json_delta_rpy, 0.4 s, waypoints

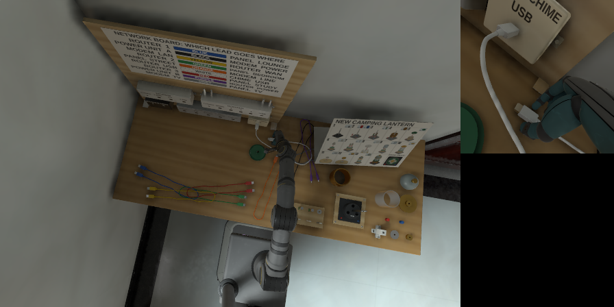R 666 57 13, 0 18 -98, 100 0 0, 15, tips 13 20 104, 13 59 105, 5 37 60. Base. Camera 294 230 1356, 19 2 -98, 18 -98 1

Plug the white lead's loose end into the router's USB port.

{"arm": {"position": {"x": 0.2, "y": 0.4, "z": 14.9}, "thumb": {"thumb_x": -0.6, "thumb_y": -0.5, "thumb_z": 0.0}, "index": {"index_x": -0.6, "index_y": 0.4, "index_z": 0.0}, "middle": {"middle_x": 0.0, "middle_y": 0.0, "middle_z": 2.0}}, "base": {"forward": 0.0, "left": -0.1, "turn_left": 0.0}}
